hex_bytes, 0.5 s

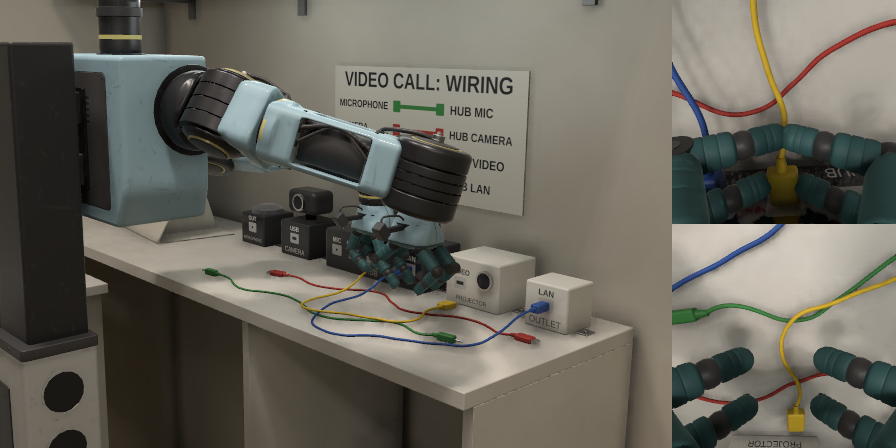R 126 387 1334, 0 100 0, -69 0 73, 35, tips 19 -26 110, 19 25 110, -19 26 110, -19 -26 110. L 73 411 1539, 1 100 -1, -58 1 82, 0, tips 19 4 108, 19 -5 109, -19 -15 108, -19 15 107. Base. Camera 1297, 0 20 98, 100 0 0

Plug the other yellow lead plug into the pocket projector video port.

800800800800800800B11800800800800800800800800800800800800800800800800800800C558009718A880063B9008006A68E88009538E9800800800
